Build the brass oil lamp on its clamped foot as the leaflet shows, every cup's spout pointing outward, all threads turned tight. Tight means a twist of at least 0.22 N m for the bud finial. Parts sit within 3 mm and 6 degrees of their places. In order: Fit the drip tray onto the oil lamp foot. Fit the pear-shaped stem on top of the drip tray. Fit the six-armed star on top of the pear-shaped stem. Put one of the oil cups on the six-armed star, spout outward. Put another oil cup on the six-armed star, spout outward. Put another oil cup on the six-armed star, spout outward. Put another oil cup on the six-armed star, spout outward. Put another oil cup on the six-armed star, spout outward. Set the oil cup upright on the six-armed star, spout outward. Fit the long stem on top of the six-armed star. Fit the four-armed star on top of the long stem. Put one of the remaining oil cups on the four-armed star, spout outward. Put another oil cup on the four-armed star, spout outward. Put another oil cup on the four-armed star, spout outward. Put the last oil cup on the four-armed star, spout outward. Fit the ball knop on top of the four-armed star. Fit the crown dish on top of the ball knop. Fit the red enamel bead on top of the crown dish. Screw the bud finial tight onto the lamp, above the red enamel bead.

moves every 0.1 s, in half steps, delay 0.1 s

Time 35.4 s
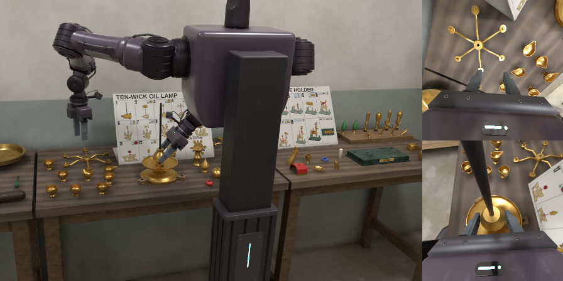C520 R461665647437574477465500594057e568572671 L384651656500600500570500428047e401547591

R501506498
R503500500
hold
hold
R504500498500500500510
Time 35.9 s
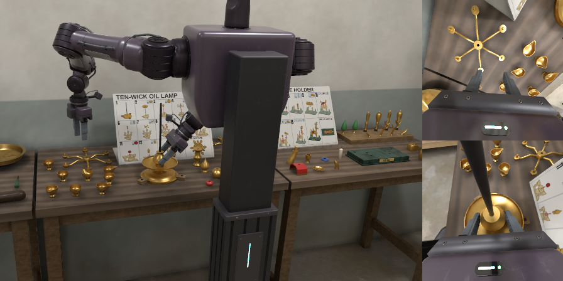C520 R461667647437574477465500594057e568574671 L384651656500600500570500428047e401547591

hold
hold
hold
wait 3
R501498498
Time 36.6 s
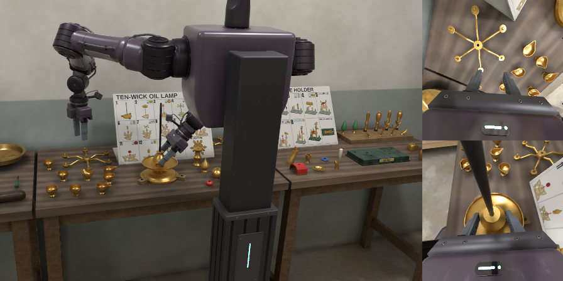C520 R461667647437574477465500594066e568574670 L384651656500600500570500428047e401547591

R506490502 L503500502504498498500
R520478506 L504506508507498493500
R538470509501500498500 L504514515514498488500
R554470511503500495500 L505520528521496480500
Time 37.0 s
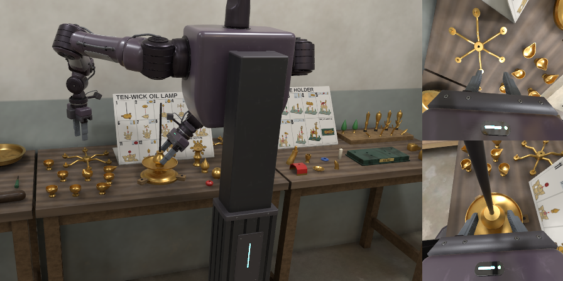C520 R462665648437574477465500594067e570572671 L384652657503600503570500429047e400548590

R575480511505500486500 L505526535527494472500
R601492512509500477500e545448509 L507530542532494468500
R623502512512502469491 L506532543536494469500
R637506513512502465500 L505532542536492469500
